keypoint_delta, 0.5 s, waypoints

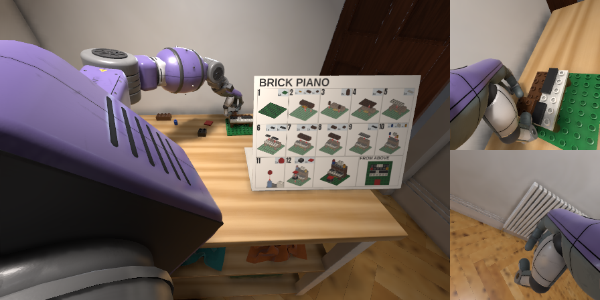R 527 65 -346, 1 100 0, 98 -1 -18, 7, tips 17 31 107, 18 63 108, 6 44 74, -10 40 66. L 36 347 653, 1 100 1, -66 1 -75, 17, tips 17 -25 105, 18 -69 106, 6 -45 63, -11 -43 56. Base. Head 60 40. Camera 392, 0 64 77, 100 0 0

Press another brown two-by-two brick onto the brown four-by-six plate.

R502500503503500499495500501t500501500i500500500m500500500r500500500 L499498501498501495504501501t500501501i500499500m500500500r500500500 B500500500
